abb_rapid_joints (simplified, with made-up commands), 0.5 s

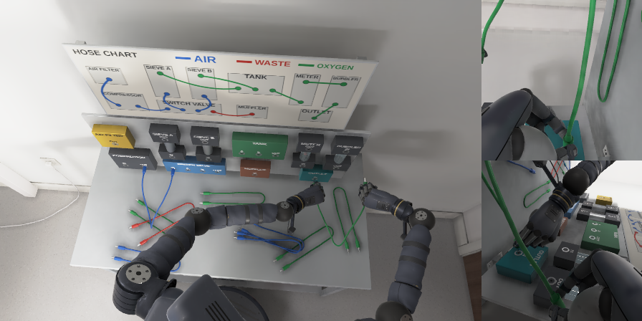R joints 66 41 -56 51 128 -71 -148, 707 -258 253, 73 42 -53, -49 87 0, 2, tips 15 35 124, 16 58 126, 7 45 63, -10 43 55, -22 42 50. L joints 51 2 -75 60 -15 -31 19, 692 -103 97, 78 14 -61, -36 90 -24, 2, tips 18 -33 124, 17 -56 125, 7 -45 63, -10 -43 56, -22 -41 51. Torso joints 815. Base. Camera 115 -63 1442, 37 19 -91, 45 -90 -1
T_ROB_R: MoveAbsJ [65.9,41.0,-55.8,50.5,127.6,-70.6,-147.7], v10, fine, tool0;
T_ROB_R: g_MoveTo 1.7;
T_ROB_R: Set_thumb [14.6,34.8,124.1];
T_ROB_R: Set_index [15.7,58.1,125.6];
T_ROB_R: Set_middle [6.5,44.9,62.6];
T_ROB_R: Set_ring [-10.1,43.3,55.5];
T_ROB_R: Set_little [-21.8,41.9,50.3];
T_ROB_L: MoveAbsJ [51.1,1.7,-75.1,60.4,-15.1,-30.8,19.4], v10, fine, tool0;
T_ROB_L: g_MoveTo 1.7;
T_ROB_L: Set_thumb [18.1,-33.5,123.7];
T_ROB_L: Set_index [16.9,-55.7,125.4];
T_ROB_L: Set_middle [6.6,-44.6,63.0];
T_ROB_L: Set_ring [-10.5,-42.8,55.7];
T_ROB_L: Set_little [-21.7,-41.4,51.2];
Set_torso [814.9];
Set_base [0.0,0.0,0.0];

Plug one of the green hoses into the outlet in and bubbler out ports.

T_ROB_R: MoveAbsJ [65.9,41.0,-55.8,50.6,127.6,-70.6,-147.6], v10, fine, tool0;
T_ROB_R: g_MoveTo 0.0;
T_ROB_R: Set_thumb [17.6,49.8,119.1];
T_ROB_R: Set_index [18.0,43.8,120.5];
T_ROB_R: Set_ring [-10.7,43.0,55.7];
T_ROB_R: Set_little [-22.0,41.9,50.1];
T_ROB_L: MoveAbsJ [51.7,1.4,-75.2,59.9,-14.3,-30.7,19.0], v10, fine, tool0;
T_ROB_L: g_MoveTo 0.0;
T_ROB_L: Set_thumb [20.1,-61.5,111.7];
T_ROB_L: Set_index [21.5,-26.4,110.1];
T_ROB_L: Set_middle [6.6,-44.7,62.9];
T_ROB_L: Set_ring [-10.7,-43.1,55.2];
T_ROB_L: Set_little [-21.3,-41.4,51.3];
